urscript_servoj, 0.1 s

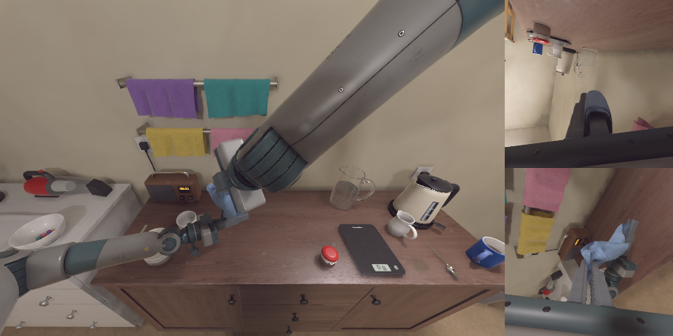R joints 147 7 -122 137 57 -40 -149, 477 86 508, 58 42 -70, -60 -35 -72, 7. L joints 51 52 -85 118 -88 -8 -16, 559 31 287, 44 -90 -8, 84 44 -33, 5. Torso joints 751. Base. Head 0 35. Camera 143 2 802, 82 0 -58, 0 -100 0
servoj([2.5704, 0.1271, -2.1232, 2.3917, 0.9874, -0.6982, -2.6050]) # right
rq_move(241) # right
servoj([0.8946, 0.9016, -1.4900, 2.0574, -1.5332, -0.1401, -0.2814]) # left
rq_move(246) # left
set_torso([0.751])
set_base([0.000, 0.000, 0.0000])
set_head([0.0003, 0.6097])

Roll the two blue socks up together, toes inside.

servoj([2.5678, 0.1239, -2.1225, 2.4220, 0.9909, -0.7029, -2.5943]) # right
rq_move(243) # right
servoj([0.8916, 0.9006, -1.4840, 2.0551, -1.5588, -0.1344, 0.0275]) # left
set_base([0.000, 0.000, 0.0001])
set_head([-0.0015, 0.6096])
